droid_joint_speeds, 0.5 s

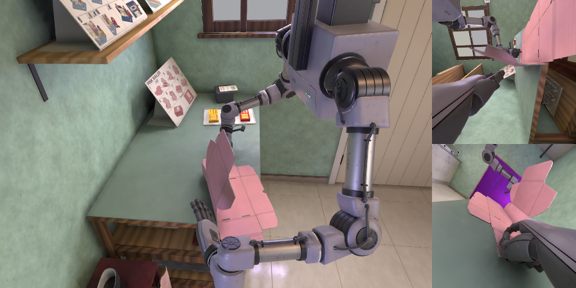R joints -22 33 101 92 -62 -87, 290 -264 786, 12 35 -93, 32 87 36, 0, tips 33 78 95, 27 111 121, 5 40 64, -11 38 58, -27 36 54. L joints 3 32 92 107 -71 -136, 490 245 928, 71 -50 -50, 39 87 -31, 29, tips 56 -104 74, 30 -143 97, 5 -154 102, -20 -145 98, -44 -122 86. Torso joints 532. Base. Camera 465 793 1653, -10 -81 -58, -99 15 -4

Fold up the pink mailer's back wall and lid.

[0.00, 0.00, 0.00, 0.00, 0.00, 0.00, 1.00, 0.000, 0.002, -0.002, 0.000, 0.000, 0.000, 0.000, 0.000, 0.000, 0.000, 0.000, 0.000, 0.000, 0.000, 0.000, -0.51, 0.43, 0.42, 0.28, 0.56, -0.10, 0.70, 0.000, 0.000, 0.000, 0.000, 0.000, 0.000, 0.000, 0.000, 0.000, 0.000, 0.000, 0.000, 0.000, 0.000, 0.000, 0.000, 0.000, 0.000, 0.000]
